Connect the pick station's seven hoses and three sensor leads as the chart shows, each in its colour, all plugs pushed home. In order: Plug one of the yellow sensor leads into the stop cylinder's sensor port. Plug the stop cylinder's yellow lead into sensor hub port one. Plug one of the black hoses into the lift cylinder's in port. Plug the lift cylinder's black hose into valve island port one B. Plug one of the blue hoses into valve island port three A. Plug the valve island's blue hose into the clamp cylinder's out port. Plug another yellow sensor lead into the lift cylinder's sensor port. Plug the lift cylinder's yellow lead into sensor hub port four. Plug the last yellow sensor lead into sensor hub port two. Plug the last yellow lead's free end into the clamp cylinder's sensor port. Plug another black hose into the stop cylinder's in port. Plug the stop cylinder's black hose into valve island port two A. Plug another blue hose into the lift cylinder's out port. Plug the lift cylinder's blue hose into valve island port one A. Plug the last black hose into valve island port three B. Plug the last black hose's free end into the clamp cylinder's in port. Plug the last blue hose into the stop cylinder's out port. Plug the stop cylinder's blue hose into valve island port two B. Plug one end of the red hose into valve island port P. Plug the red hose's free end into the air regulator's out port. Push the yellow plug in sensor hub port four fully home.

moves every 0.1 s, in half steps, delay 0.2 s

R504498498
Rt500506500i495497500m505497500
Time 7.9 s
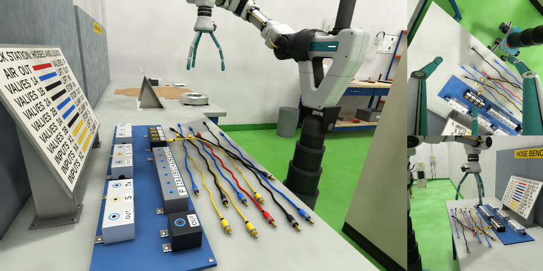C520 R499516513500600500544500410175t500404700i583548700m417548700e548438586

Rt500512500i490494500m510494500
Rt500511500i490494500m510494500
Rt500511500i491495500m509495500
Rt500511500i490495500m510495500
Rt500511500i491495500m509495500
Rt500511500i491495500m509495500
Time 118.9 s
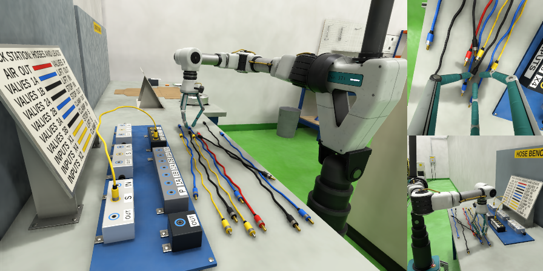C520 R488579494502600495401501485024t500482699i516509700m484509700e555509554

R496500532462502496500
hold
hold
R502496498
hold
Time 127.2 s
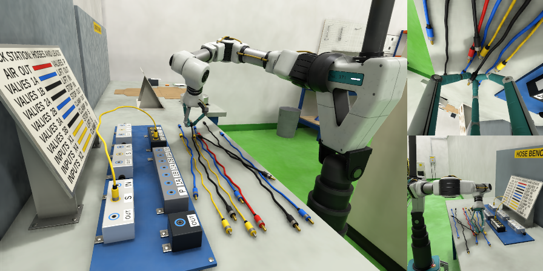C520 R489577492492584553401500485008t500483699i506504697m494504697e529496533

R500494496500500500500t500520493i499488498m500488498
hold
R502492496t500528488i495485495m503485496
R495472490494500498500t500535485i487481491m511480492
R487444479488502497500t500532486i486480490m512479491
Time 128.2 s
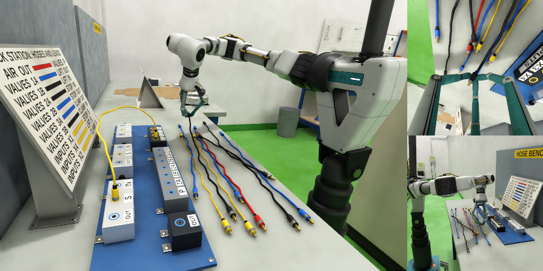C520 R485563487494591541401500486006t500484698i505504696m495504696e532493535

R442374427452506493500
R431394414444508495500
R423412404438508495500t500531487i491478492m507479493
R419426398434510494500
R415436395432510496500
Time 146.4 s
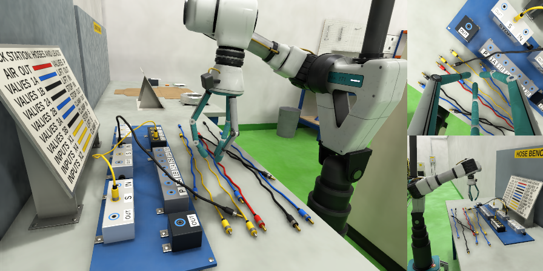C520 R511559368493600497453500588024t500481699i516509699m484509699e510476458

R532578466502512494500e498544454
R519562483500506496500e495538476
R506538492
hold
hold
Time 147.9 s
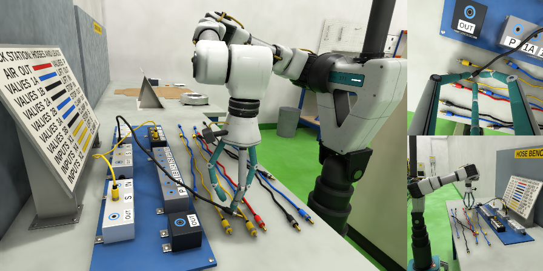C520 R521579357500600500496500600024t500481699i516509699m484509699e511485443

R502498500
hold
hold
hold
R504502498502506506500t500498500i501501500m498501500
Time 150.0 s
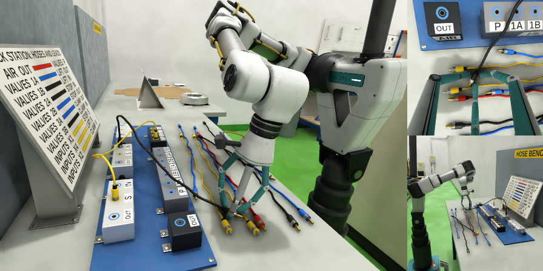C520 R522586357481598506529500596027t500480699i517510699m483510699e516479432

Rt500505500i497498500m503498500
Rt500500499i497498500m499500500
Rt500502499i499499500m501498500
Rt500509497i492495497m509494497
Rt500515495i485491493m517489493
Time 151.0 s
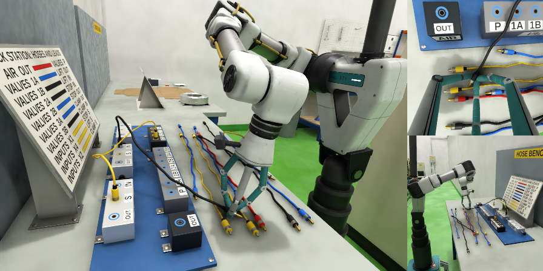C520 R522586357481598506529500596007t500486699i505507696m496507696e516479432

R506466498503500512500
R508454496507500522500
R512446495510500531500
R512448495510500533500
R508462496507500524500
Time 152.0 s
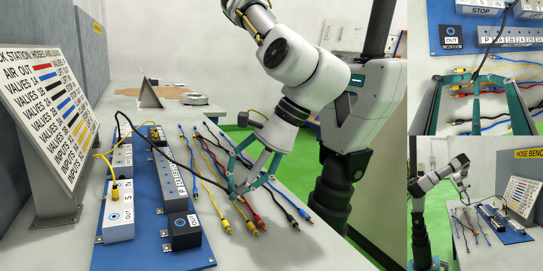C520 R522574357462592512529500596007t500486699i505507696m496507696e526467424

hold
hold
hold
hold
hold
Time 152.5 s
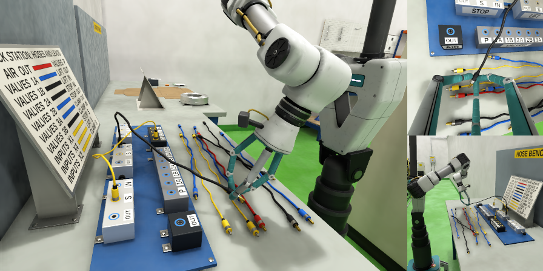C520 R522574357462592512529500596005t500488699i504506696m496506696e527467424

R498474502502500502500
R494444504502500504500t500523490i481485489m520485489
R488404505502500508500t500526489i478483487m523483487
R483378509501498510500i477482487m523482487
R475364515503498514500
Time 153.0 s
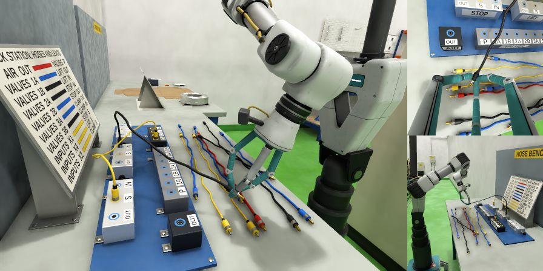C520 R521571357461591513529499596006t500487699i504507696m496507696e527466425

R467364520507496520500i478481487
R446384531510494533500e542430530
R426410542513490549500
R405446555515486561500
R393480560514486567500
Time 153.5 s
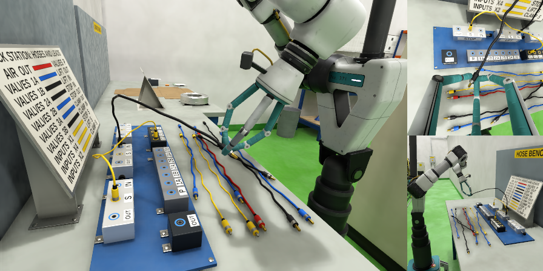C520 R515546361451586514527500596007t500487699i504507696m496507696e532453432

R393524558513486561500
R399562553509490549500
R413596545508492532500i479480487m523481487
R426614540505496520500e445576471
R444614531503498512500e433590480
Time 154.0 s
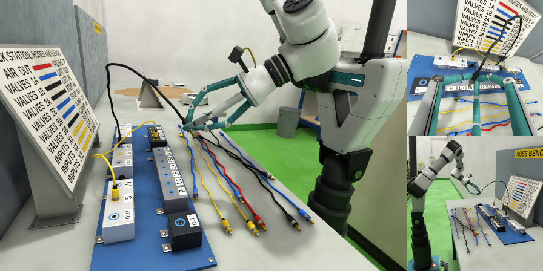C520 R492542372420558515519500598007t500487699i504507696m496507696e539446432

R459602522502498508500e424598494
R475582515e442582495
R488560507
R496536504
R500516500500500502500
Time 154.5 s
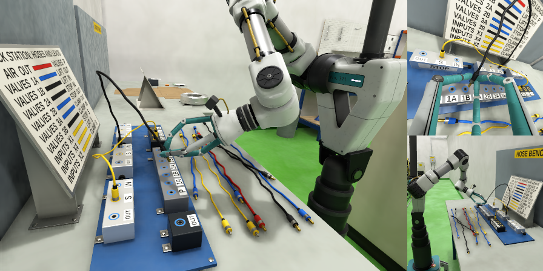C520 R480563379415550515517499599006t500487699i504507696m496507696e528462428

Ri479479487m522480487
hold
hold
hold
hold
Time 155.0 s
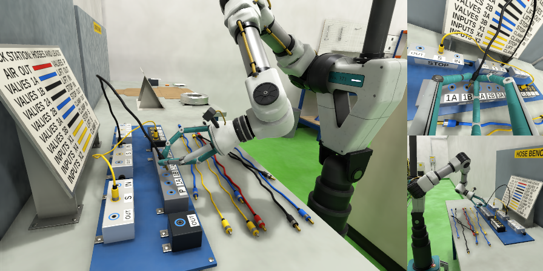C520 R479567379414549515516500599006t500486699i504506696m496507696e526466427

R502504498498500500500
R502508498496500500500
R500512498494498500500
R500512498
hold
R502504498498500502500i479478486m521480487
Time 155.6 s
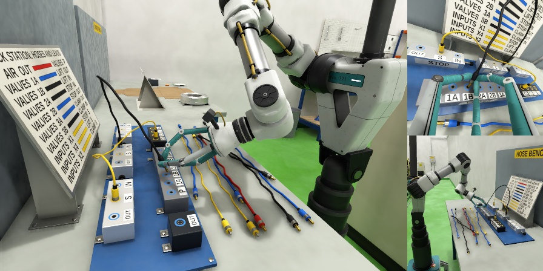C520 R479569379414549514516501599006t500486699i504506696m496507696e525467427

hold
hold
R502498500500500500500
hold
hold
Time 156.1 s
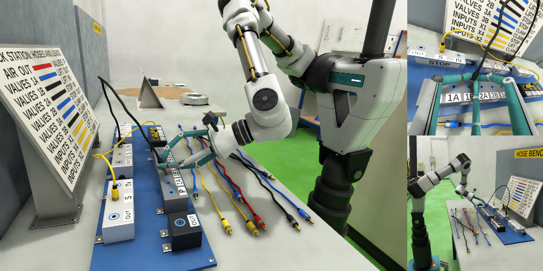C520 R478570379414549512516503599006t500486699i504506696m496506696e525468427

R500498500500500498500
R500500500i480478487
R498502500
R500504500500500498500
R500504500
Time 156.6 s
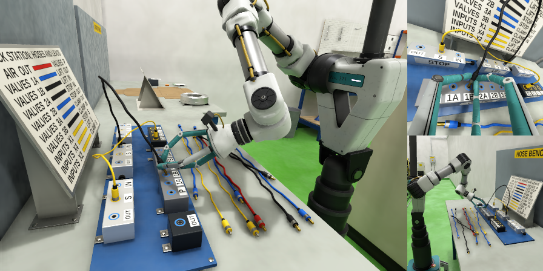C520 R478570379414550512516503599006t500486699i504506696m496506696e524468428

Rm520480488
R502502500
R504502498
R506504498
hold
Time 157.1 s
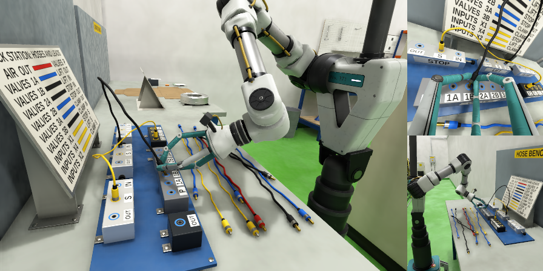C520 R478571379415550512516503599006t500485699i504505696m496506696e524468428

hold
hold
Rm518480489
hold
R504500498i479480487m522484487
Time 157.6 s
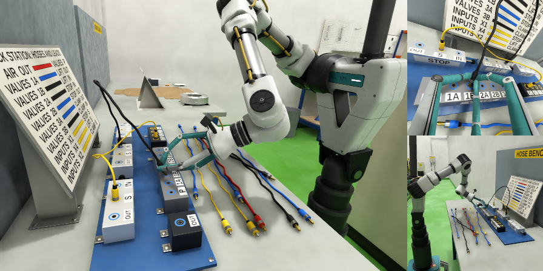C520 R478572379415550512516503599005t500485699i505504696m498505696e524469427

R504500498
hold
Ri475486487m520484488
hold
hold
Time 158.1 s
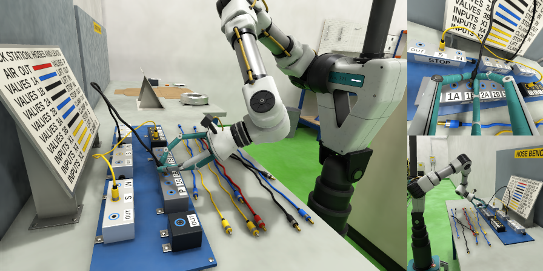C520 R478572379415550512516503599005t500485699i507502696m500504695e524469427

hold
hold
R510496503498500496500t500527490i476487488m517486490
R516494503498500492500t500525491i479488490m514487492
R520492505499500488500t500523492i481489491m512488493
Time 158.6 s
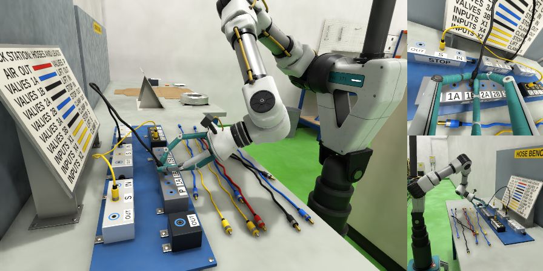C520 R478572379415551512516503599006t500485699i507504697m500505695e524469427

R520494505499500488500t501521493i483489492m511488494
R516500503i484490492m510489494
R510504503500500494500t501520493i485490493
Ri486490493m510490494
Rt500519493i487490493
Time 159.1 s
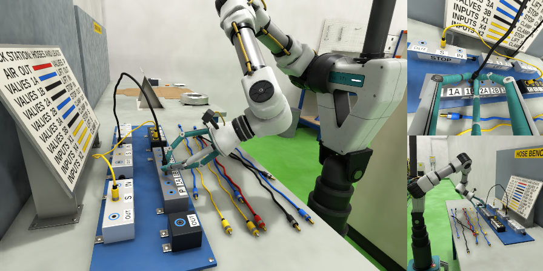C520 R481571380418556511516503599007t500485699i506506697m498505696e523467431

Rm509490495
Rt500519494i487490494
Rt500518494
Ri488489494
hold
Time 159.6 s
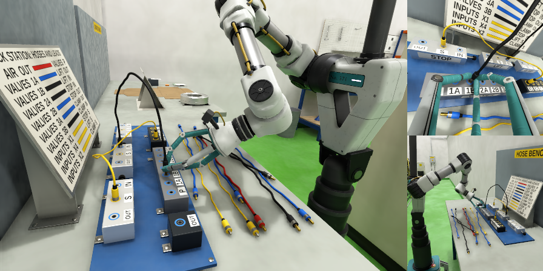C520 R481572380418556511516503599007t500485699i506506697m498506696e523467431

R504504500500500496500t500524491i481485490m515487491
R504504500499500490500t500528489i476482486m520484488
R504506500499500482500i475482486m521483488
R504506500499500478500m521483487
R504506500497498476500
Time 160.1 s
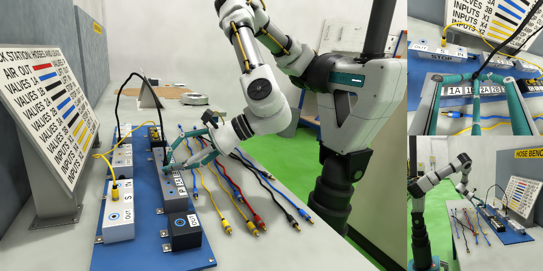C520 R481572380420558511516504599006t500485699i506506697m499506696e522467432

R504508500497498474500i475483486
R504504500497498476500
hold
hold
hold
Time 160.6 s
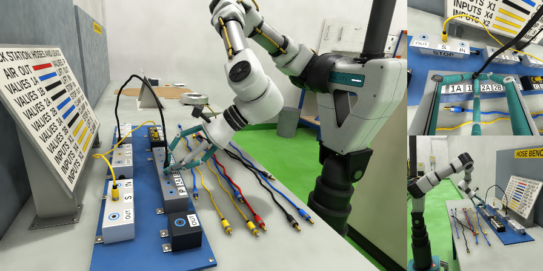C520 R482573379429570509516504599006t500485699i507506697m500506695e519467441

Rm519483488
hold
Rt500524491i478486488m516486490
R504500500t500510497i490494496m507494497
R504494500t500499500i500500501m499500500
R500482498500500492500t500499500i501500500m499501500
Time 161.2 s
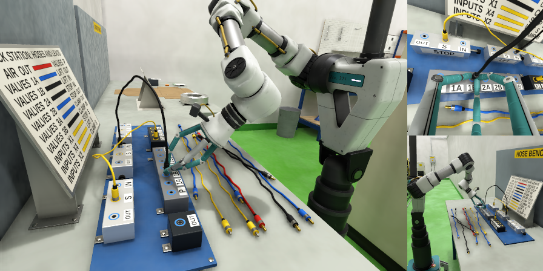C520 R482573379431572508516504599007t500486699i507506697m500506695e518467442

R494468496501500482500t500499500i501500500m499501500
R488456491500500464500i500500499m500501500
R484452491497500446500
R480460493494500432500
R480474497490500425500
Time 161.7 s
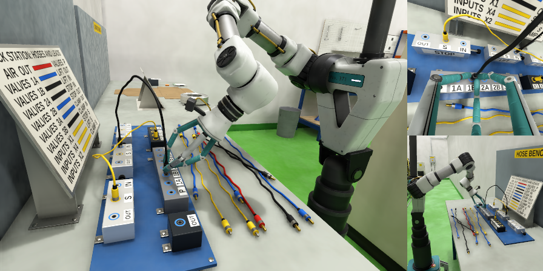C520 R482570379437577509516502599011t500483699i510507698m498507696e517467447

R480484499490498427500t500501500i501500500m497501500
R484492499490498433500i503501501m493501502
R488496499491498445500t500500501i504501501m491501502
R492498500492500458500i504501502m493501503
R496498500494500472500t500499500m495501502
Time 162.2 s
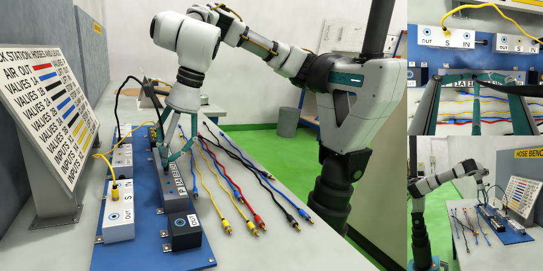C520 R481567378480598504516499599013t500484699i510507698m494508696e510477461

hold
Ri501500500m498500500
hold
Rm499500500
hold
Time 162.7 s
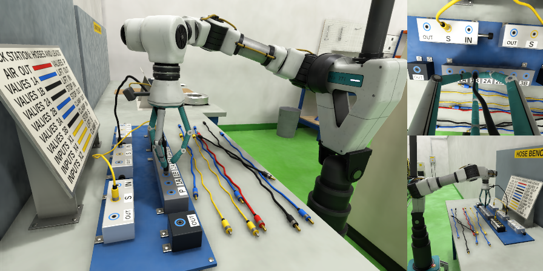C520 R481567378500600500516500599021t500483699i514508700m486509699e507485463

hold
R500500498
R500500496502500502500t500504500i496498500m503498500
hold
Rt500504500i496498500m504498500
Rt500504500i496498500m504498500
Rt500504500i496498500m504498500
Rt500504500i496498500m504498500
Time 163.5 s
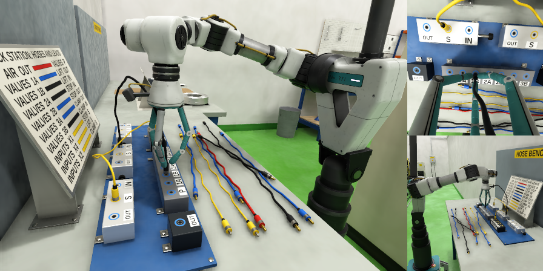C520 R480567378500600500516500599013t500487699i511506699m488507699e507485462

Rt500504500i499500500m504498500
Rt500503499i494497498m505497498
R502498500t500508497i489493496m510494496
R504498502t500509496i488493495m511493495
R504500502t500510497i487492495m512493495
R504504500t500511496i486492494m513492494
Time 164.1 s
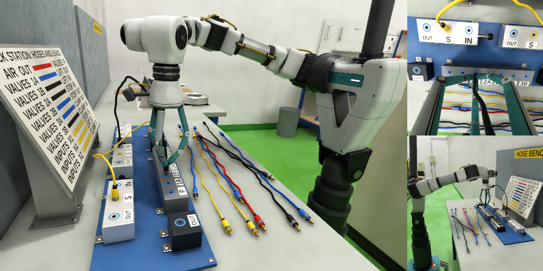C520 R480567378500600501516500599004t500492699i507504700m492505699e507485462

R502508500t500512496i485491494m515491494
Rt500513495i483490493m516490493
Ri482490492m517490492
Rt500515494i481489491m519489491
Ri479488491m520488491
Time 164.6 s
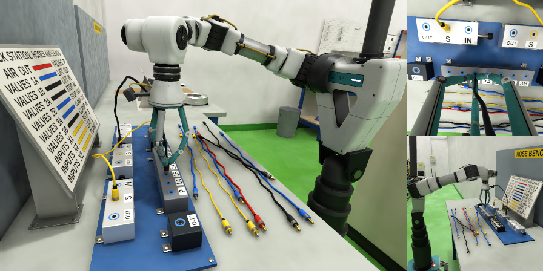C520 R480567378499600500516500599003t500493699i507504699m493505699e507485462

Rt500516493i478487490m521488490
Rt500517493i477487489m522487489
R504506498t500518492i476486488m523486488
R504506496t500519492i474485488m525485488
R504508496t500520492i473484487m526485487
R504512496t500521491i472484486m527484486
R504516498t500522490i471483485m528483485e498502496
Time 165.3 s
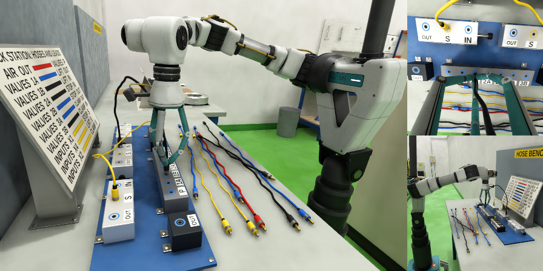C520 R481567378499600500516500599002t500493698i507504699m493504699e507485462

R504518498t500523490i469482484m530482484e498508500
R502520498t500524489i468481483m531482483e498510502
R502522496t500525489i467481482m532481482e496514500
R502526498500500498500t500526488i466480481m533480481
R502528498t500527487i465479480m534479480
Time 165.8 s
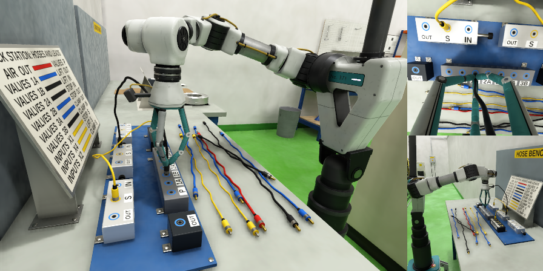C520 R481568378499600501516500599002t500493698i507504699m493505699e507484462

Rt500528487i463479479m536479479
R504520498t500529486i462478478m537478478
Ri461477477m538477477
Rt500531485i460477476m539477476
Rt500532484i459476475m540476475
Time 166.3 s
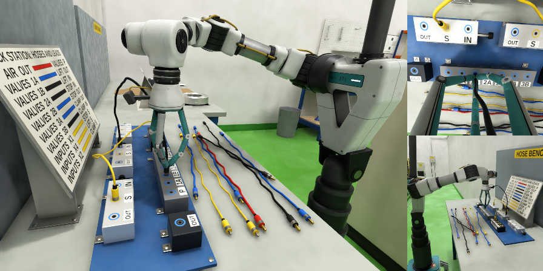C520 R481569378500600501516500599002t500494698i507504698m493505698e507485462

Rt500533484i458475474m541475474
R504516496t500531485i460477476m539477476
R504508496t500516492i476486487m523486487
R506500496502500508500t500494499i501500498m499500498
R512496497504500530500t500484501i513507501m487507501
R522492495507500558500t500482502i515509502m485508502
R534490494513500587500t500489502i512508502m486508502
R540492492516498607500t500498501i503502501m496502501
R540498492520498617500m501500500
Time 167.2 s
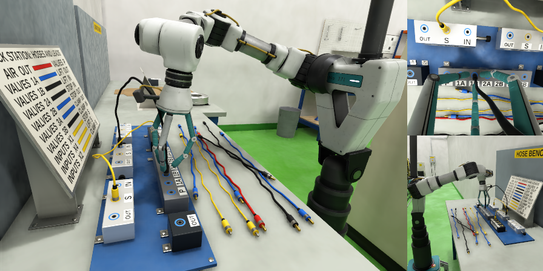C520 R481569378482598504517499599033t500476699i520511699m481511699e509480461

R541496490516498609500i499499500m502499500
R543482490508498575500
R551464491t500495500i504502500m496502500
R563448491t500490500i509505500m491505500e542464468
R577438490500502502500t500491500
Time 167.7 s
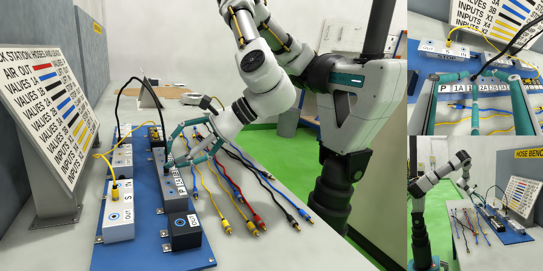C520 R485565376424564513516499599035t500476700i521512700m479512699e524462436

R591426487500502492500
R599414483499502480500
R601402483496500462500
R589406485492504454500t500505500i496498500m504498500
R555432489492516458500t500511500i491495500m509495500
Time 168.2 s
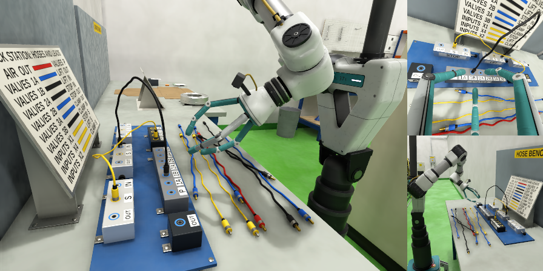C520 R501552374426566513516500599055t500466700i529517700m470517699e531454434

R520466493492532466500t500512500i489494500m510494500
R492494494492548470500t500501500i495497500m505497500
R478508495490560469500t500509498i489494497m511493497
R474516499486568469500t500502500i499499500m501499500
R472524502480570471500t500504501i499499501m502499501
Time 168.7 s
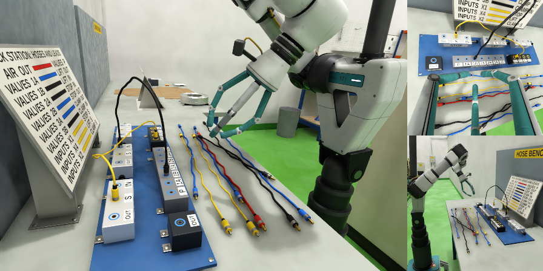C520 R510543373446583517530500596033t500477700i519511700m480512699e529452442

R474534505473570477500t500512496i485491495m515491495e459546526
R474544509469568482500t500501500i499500500m500500501e460540540
R475552511465568488500m496503501
R477556511460566494500i509505503m492505503
R481558511460566498500
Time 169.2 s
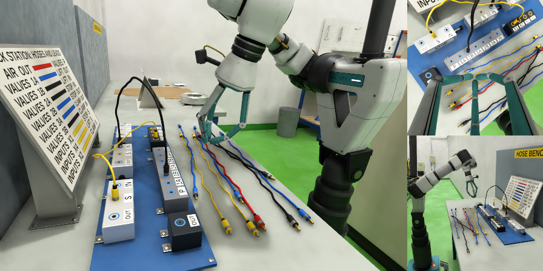C520 R506550374475594521574504568013t500485698i510506698m489506698e521461444

R481562511460564504500
R485568509460562508500
R489578509463554512500
R496588506473540517500
R500588504483524517500
